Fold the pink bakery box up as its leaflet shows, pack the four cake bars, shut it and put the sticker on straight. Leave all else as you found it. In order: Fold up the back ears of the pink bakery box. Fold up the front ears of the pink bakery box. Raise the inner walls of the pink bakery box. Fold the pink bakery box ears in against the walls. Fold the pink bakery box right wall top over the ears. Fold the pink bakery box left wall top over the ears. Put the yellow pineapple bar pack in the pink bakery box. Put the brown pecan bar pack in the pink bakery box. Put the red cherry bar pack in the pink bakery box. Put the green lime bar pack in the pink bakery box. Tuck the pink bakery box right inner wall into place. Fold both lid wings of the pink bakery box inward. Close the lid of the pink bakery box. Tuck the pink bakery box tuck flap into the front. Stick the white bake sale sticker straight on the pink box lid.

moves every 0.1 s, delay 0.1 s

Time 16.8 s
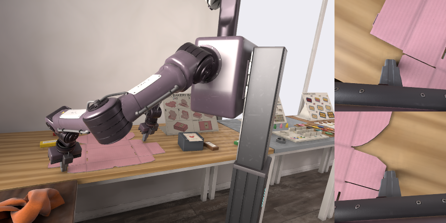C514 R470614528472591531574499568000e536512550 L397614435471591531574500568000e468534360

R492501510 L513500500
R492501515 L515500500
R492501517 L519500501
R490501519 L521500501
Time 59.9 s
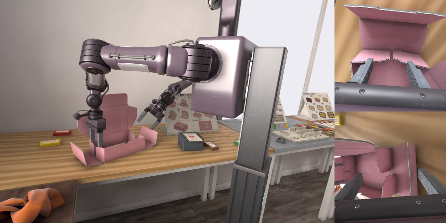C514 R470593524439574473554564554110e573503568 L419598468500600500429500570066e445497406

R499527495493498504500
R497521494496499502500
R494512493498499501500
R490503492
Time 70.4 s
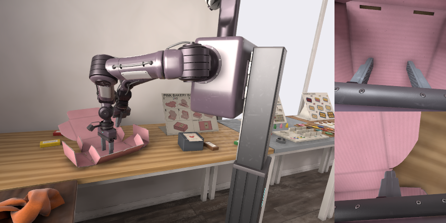C514 R429594528476594524571500570000e514501524 L429614480500600500429500571066e448507419

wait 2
R503503498
R505506496500499500500
R506506495
R508503494
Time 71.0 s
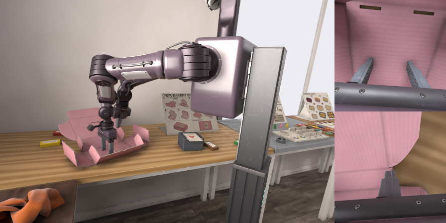C514 R430595527475594524570500571000e515502525 L429614480500600500429500571066e448507419

R511498490
R515496485
R517497483502500502500
R518500483504500504500
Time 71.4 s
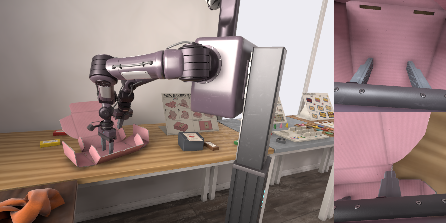C514 R435594522475593525570500571000e517499529 L429614480500600500429500571066e448507419

R518503484506500505500
R516506484507500506500
R514508486507500507500
R512509487506500506500
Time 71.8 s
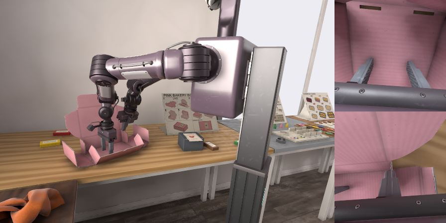C514 R442595515466588534570500571000e518499531 L429614480500600500429500571066e448507419

R510509490504500503500
R509509492 L501502497
R507509494 L501483493
R506509495 L501460489
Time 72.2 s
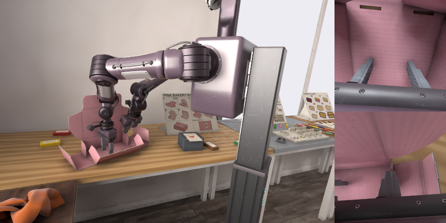C514 R445597512461583539571500571000e517500530 L429614479500600500429500571066e447506417

L500447485
L499449480e495471474
R506509496498500498500 L496459470
L492470460
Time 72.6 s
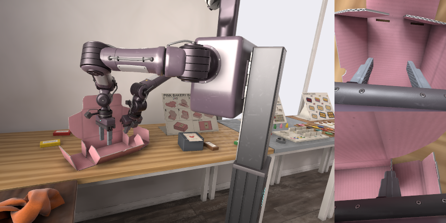C514 R445597512461583539571500571000e517500530 L428592472500600501429499571066e445493402

L490486453
L489499454
L491512470
L494519489
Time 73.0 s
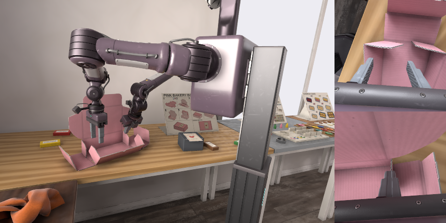C514 R445597512461583539571500571000e517500530 L424588452500600501429500571066e446493386

L498514498
L500505500
hold
hold
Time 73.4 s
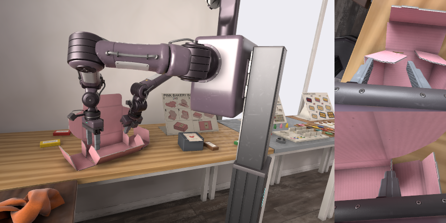C514 R445597512461583539571500571000e517500530 L422593451500600500429500571066e446494387

hold
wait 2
L500500500
hold
hold
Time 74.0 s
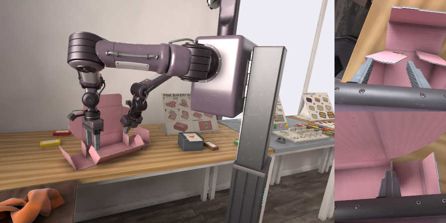C514 R445597512461583539571500571000e517500530 L422594450500600500429500571066e446494387

hold
L498503504
L494506508
L493504509
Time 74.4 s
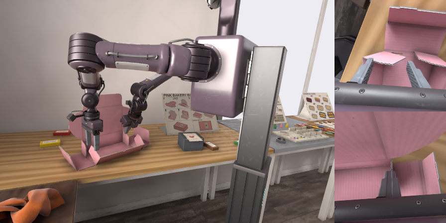C514 R445597512461583539571500571000e517500530 L421595452500600500429500571066e446495389

L492501510
L489502513e498500519
L487504515e498501522
L486506515e499505522
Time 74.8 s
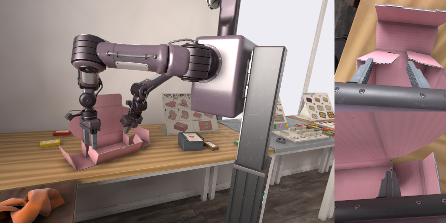C514 R445597512461583539571500571000e517500530 L416595457501600500429501571066e445495397

L488508514e500506522
L491511510
R505505498498500498540 L495512506
R507488499497500497540
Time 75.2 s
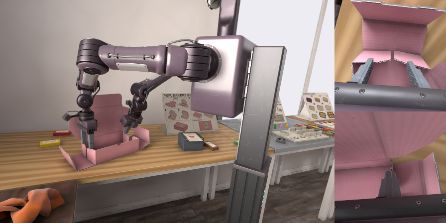C514 R446597511461584539571501571000e517500530 L411598462501600500429501571066e445497404

R511470502494500498540 L500508500
R515466509487499503540
R522476512480498508540e550484557
R525486513476498511540
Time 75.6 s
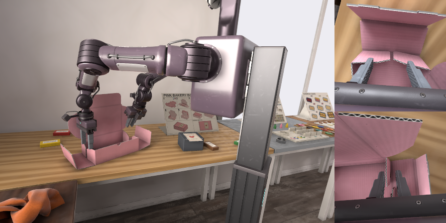C514 R451586513459587526570512571028e524494540 L411598462501600500429501571066e445497404

R525493512475498512540
R520497509479498511540
R514497507485498508540
R507498503492499504532
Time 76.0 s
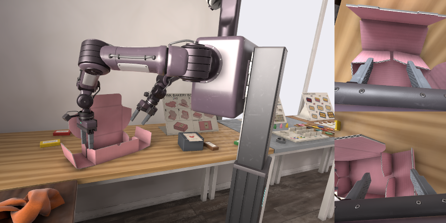C514 R462582518444582494562547562093e557496564 L411598462500600500429501571066e445497404

hold
hold
hold
hold
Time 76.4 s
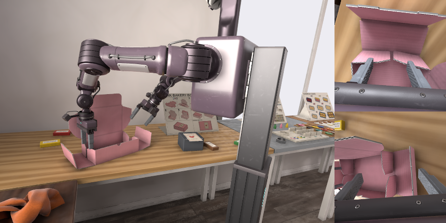C514 R462582518443582492562549561110e559496565 L411598462501600500429501571066e445497404

hold
hold
R499501500
hold
R500500500
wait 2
R505507499502500496500
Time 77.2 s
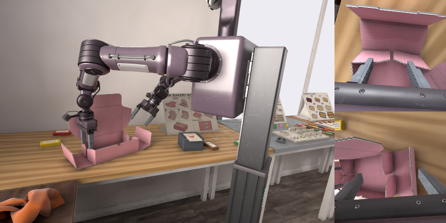C514 R462582519443582492562549561110e559496565 L411598462501600500429501571066e445497404

R511515497505499492500
R514520495507498489500
R516523495507499486500e472497488
R517526495508499485500
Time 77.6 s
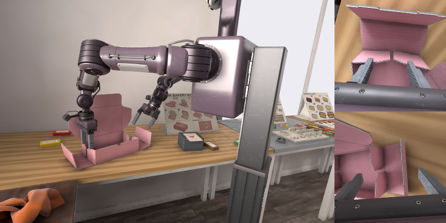C514 R468591517457590499567533566110e550496561 L411598462501600500429501571066e445497404

R515528494509499486500
R510528494508499489500
R504524493506500493500
R498515492504500496500
